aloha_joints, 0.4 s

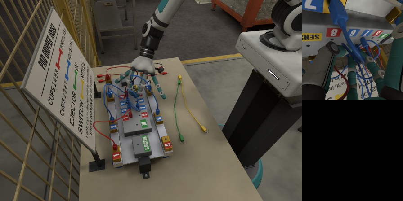R joints 18 41 110 72 39 -137, 627 -27 136, 39 50 -78, 42 65 63, 15, tips 0 -14 146, 112 -36 130, 11 12 147, -11 12 147, -113 -37 129. Torso joints 806. Base. Camera 696 521 668, -16 -67 -73, -97 22 1
[0.315, 0.709, 1.920, 1.261, 0.673, -2.386, 0.10, 0.000, -0.014, 0.146, 0.112, -0.036, 0.130, 0.011, 0.012, 0.147, -0.011, 0.012, 0.147, -0.113, -0.037, 0.129, 0.806, 0.000, 0.000, 0.000]

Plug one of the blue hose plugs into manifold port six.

[0.314, 0.718, 1.922, 1.276, 0.668, -2.403, 0.14, 0.000, -0.014, 0.146, 0.113, -0.037, 0.129, -0.022, 0.006, 0.129, 0.022, 0.006, 0.129, -0.112, -0.037, 0.129, 0.806, 0.000, 0.000, 0.000]
